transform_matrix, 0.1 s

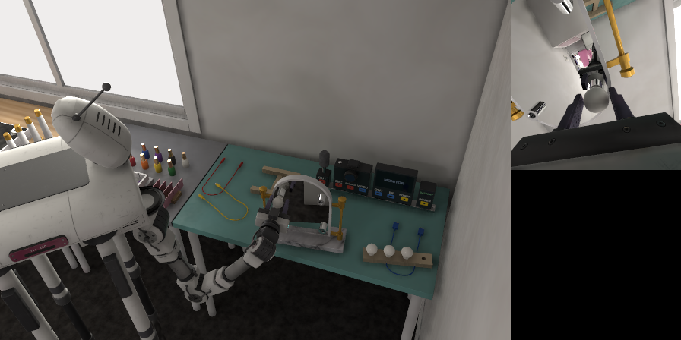R 687 2 237, 60 80 0, -79 59 17, 47. Base. Camera 252 -1094 1415, 23 72 -66, 93 -37 -8
matrix: -0.131 -0.787 0.602 0.687 0.101 0.594 0.798 0.002 -0.986 0.166 0.002 0.237; gripper: 0.047
base: 0.000 0.000 0.000

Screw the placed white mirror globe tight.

matrix: 0.191 -0.776 0.601 0.687 -0.139 0.585 0.799 0.002 -0.972 -0.236 0.004 0.237
